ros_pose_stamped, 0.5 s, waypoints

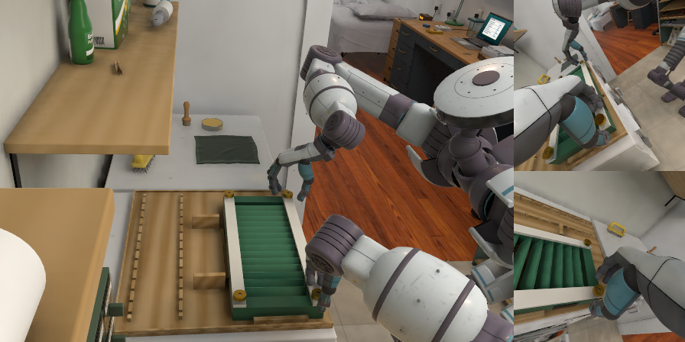R 571 -166 79, 3 -2 -100, 83 -55 4, 54, tips 21 21 153, 34 95 154, 9 96 154. L 580 248 79, 0 -4 -100, 6 100 -4, 55, tips 22 -20 153, 33 -96 155, 9 -96 154. Base. Camera 873 1059 825, -14 -87 -48, -99 12 7
right_pose: {position: {x: 0.5711, y: -0.1664, z: 0.0786}, orientation: {x: 0.880, y: 0.474, z: 0.009, w: 0.015}}
right_gripper: {position: 0.0535}
right_thumb: {thumb_x: 0.0206, thumb_y: 0.0214, thumb_z: 0.1527}
right_index: {index_x: 0.0339, index_y: 0.0951, index_z: 0.1544}
right_middle: {middle_x: 0.0087, middle_y: 0.0955, middle_z: 0.1543}
left_pose: {position: {x: 0.5805, y: 0.2480, z: 0.0790}, orientation: {x: 0.032, y: 0.999, z: -0.021, w: 0.001}}
left_gripper: {position: 0.0551}
left_thumb: {thumb_x: 0.0216, thumb_y: -0.0203, thumb_z: 0.1529}
left_index: {index_x: 0.0333, index_y: -0.0956, index_z: 0.1547}
left_middle: {middle_x: 0.0090, middle_y: -0.0960, middle_z: 0.1542}
base: {forward: 0.0000, left: 0.0000, turn_left: 0.000}

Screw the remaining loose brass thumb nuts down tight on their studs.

right_pose: {position: {x: 0.5712, y: -0.1664, z: 0.0814}, orientation: {x: 0.875, y: 0.483, z: 0.009, w: 0.015}}
right_gripper: {position: 0.0545}
right_thumb: {thumb_x: 0.0207, thumb_y: 0.0205, thumb_z: 0.1527}
right_index: {index_x: 0.0339, index_y: 0.0957, index_z: 0.1543}
right_middle: {middle_x: 0.0087, middle_y: 0.0962, middle_z: 0.1543}
left_pose: {position: {x: 0.5801, y: 0.2492, z: 0.1041}, orientation: {x: 0.003, y: 1.000, z: -0.017, w: 0.001}}
left_gripper: {position: 0.0553}
left_thumb: {thumb_x: 0.0217, thumb_y: -0.0200, thumb_z: 0.1530}
left_index: {index_x: 0.0332, index_y: -0.0957, index_z: 0.1547}
left_middle: {middle_x: 0.0089, middle_y: -0.0961, middle_z: 0.1541}
base: {forward: -0.0001, left: 0.0000, turn_left: 0.000}
